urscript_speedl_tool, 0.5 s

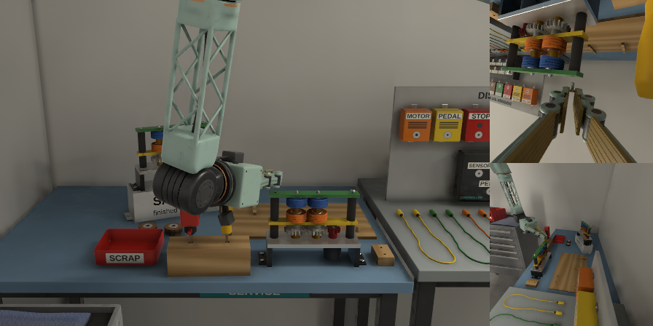R 62 377 1135, 49 24 84, -86 0 51, 9. Camera 563, 0 29 96, 100 0 0

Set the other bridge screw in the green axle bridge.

speedl(in_tool([0.009, 0.001, 0.002, 0.00, -0.03, 0.00]), a=5)
rq_move(255)
